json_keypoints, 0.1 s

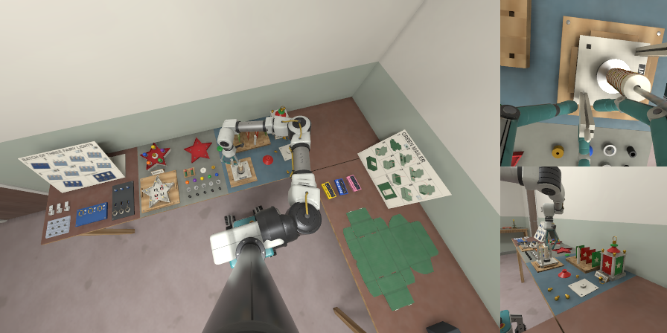R 485 -23 113, -3 0 -100, -91 41 3, 23, tips 0 -16 199, 17 11 199, -15 10 199. Base. Camera 40 -20 1140, 34 -10 -93, -28 -96 0
{"arm": {"points": [488.4, -23.0, 232.5, 504.3, -32.1, 111.9, 464.9, -14.3, 113.1], "thumb": [0.0, -15.9, 199.1], "index": [16.9, 11.4, 199.1], "middle": [-15.1, 9.5, 199.1]}, "base": [0.0, 0.0, 0.000]}

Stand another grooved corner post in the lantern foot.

{"arm": {"points": [488.4, -24.0, 256.4, 504.9, -32.8, 135.8, 464.7, -14.7, 137.0], "thumb": [0.0, -15.1, 199.1], "index": [19.0, 11.6, 199.2], "middle": [-14.9, 9.5, 199.2]}, "base": [0.0, -0.1, 0.000]}
